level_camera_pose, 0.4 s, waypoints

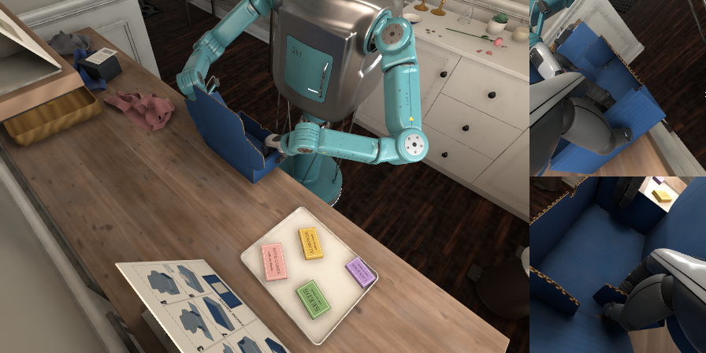R -139 747 736, 1 98 19, 57 15 -81, 0, tips 17 39 123, 17 51 122, 4 51 121. L 55 733 628, -3 100 3, 72 4 -70, 8, tips 16 -38 123, 21 -61 125, 4 -62 124. Base. Camera 1575, 2 80 60, 100 -3 0
R465687434501598519557515419000t500500500i500500500m500500500 L514683407497600503572504430008t500500500i500500500m500500500 B500500500

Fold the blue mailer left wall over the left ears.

R465690435500598519557516420000t501511496i501494498m500499500 L513684407497600503572504430000t502473488i499517494m500506498
